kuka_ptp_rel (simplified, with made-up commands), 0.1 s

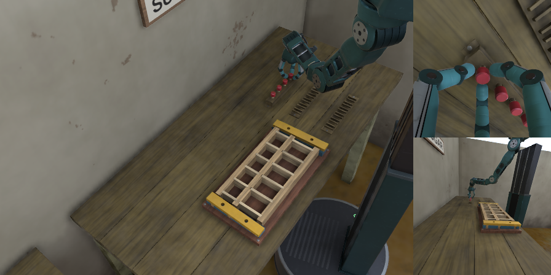R joints 48 22 70 -27 -61 -136, 368 -387 56, 0 0 -100, -7 100 0, 26, tips 0 -21 152, 18 11 152, -19 11 152. Torso joints 842. Base. Camera 102 968 1260, 30 -57 -77, -92 -39 -7

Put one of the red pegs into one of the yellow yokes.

GRIP(17.6)
SET_thumb({thumb_x 0.0, thumb_y 2.5, thumb_z 0.0})
SET_index({index_x -1.6, index_y -0.9, index_z 0.2})
SET_middle({middle_x 1.5, middle_y -1.8, middle_z 0.0})
